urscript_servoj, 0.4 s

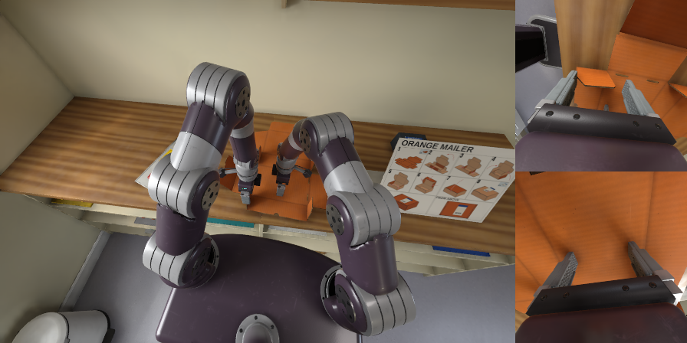R joints -26 51 18 85 0 25 -65, 448 1 15, 0 0 -100, -100 -2 0, 93. L joints -13 35 12 125 0 8 -75, 355 122 74, 0 0 -100, 100 2 0, 83. Torso joints 763. Base. Head 12 58. Camera 7 14 785, 52 11 -84, 21 -98 0
servoj([-0.4548, 0.8955, 0.3200, 1.4853, 0.0045, 0.4392, -1.1369]) # right
rq_move(1) # right
servoj([-0.2245, 0.6096, 0.2018, 2.1872, -0.0071, 0.1445, -1.3149]) # left
rq_move(31) # left
set_torso([0.763])
set_base([0.000, 0.000, 0.0000])
set_head([0.2066, 1.0064])

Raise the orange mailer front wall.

servoj([-0.4530, 0.9104, 0.3280, 1.4801, 0.0017, 0.4141, -1.1364]) # right
rq_move(0) # right
servoj([-0.1892, 0.6393, 0.1267, 2.0492, -0.0131, 0.3209, -1.3449]) # left
rq_move(55) # left
set_base([0.000, 0.000, -0.0006])
